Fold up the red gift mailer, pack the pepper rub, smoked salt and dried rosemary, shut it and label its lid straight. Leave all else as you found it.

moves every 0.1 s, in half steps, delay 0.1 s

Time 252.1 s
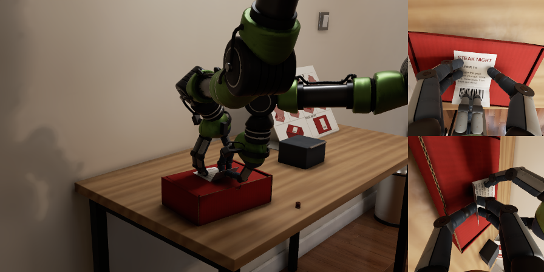C517 R514605523458570557458429557000t500495643i512506646m488507646e612537480 L504607537495600503580503559043t500529644i512470647m488469646e520529446

hold
Lt500504502m500502501
R500498500t500511495i500487493m500488494 Li500501500
Rt500501500i500499500m500499500
R497496501t500499500i500501500m500501500 Lt500505502m500503500
R497496503t500497500i500503500m500503500
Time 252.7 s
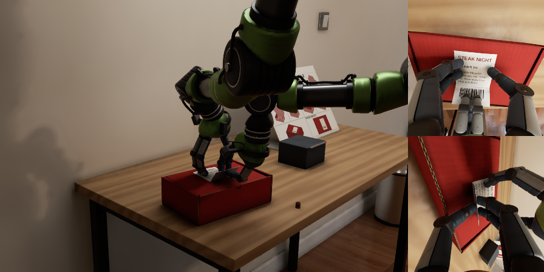C517 R514605523458571557458429557000t500495644i512507647m488508646e612537480 L504607537495600503580502559043t500529645i512470647m488469647e520529446

R496496505t500496499i500503499m500503499
R496496505t500493500i500506500m500506500
R497496503t500491501i500506500 Lt500506503
R497496503t500491502m500504501 Lm500503501
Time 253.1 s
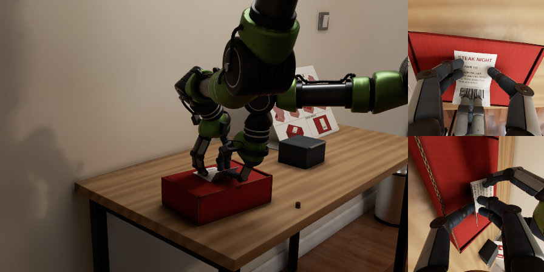C517 R513604523458570557458429557005t500489643i512512646m488512646e611537480 L504607537495600503580502559043t500530645i512470647m488469646e520529446

R497496503t500492502 L500522494
R497496503t500495502 Lt500507502m500500501
R500498500t500496502 Lm500499500
R505500493 Lt500508502
